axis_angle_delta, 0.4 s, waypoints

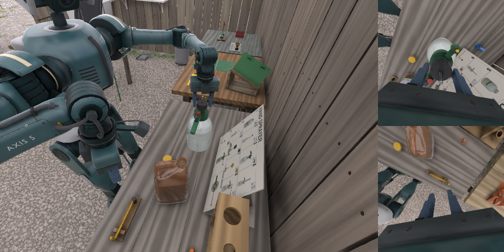R 360 -333 338, -1 0 -100, 64 -77 -1, 31. L 497 115 262, -1 -1 -100, 94 33 -1, 57. Base. Camera 594 -553 746, -16 72 -68, 97 25 3

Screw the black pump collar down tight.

right position: 0.0 0.0 0.0
left position: 0.0 0.0 0.0; rotation: 0.01 0.02 1.00 51.9
base: 0.0 0.0 0.0
